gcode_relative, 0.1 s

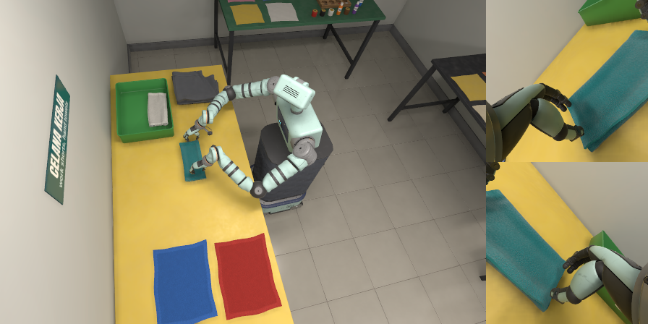R 626 -121 70, 0 0 -100, 100 -1 0, 40, tips 13 13 104, 18 65 105, 3 66 105. L 630 99 70, 1 0 -100, -100 1 -1, 40, tips 13 -13 105, 18 -65 105, 3 -66 105. Base. Camera 706 868 1532, -20 -46 -87, -96 25 9

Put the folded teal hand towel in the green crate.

T1 G91 G1 X0.0 Y0.3 Z-5.3 A-0.2 B-0.4 C0.2 S29.2
T2 G91 G1 X-0.3 Y-0.1 Z-5.7 A0.2 B-0.3 C0.0 S38.5
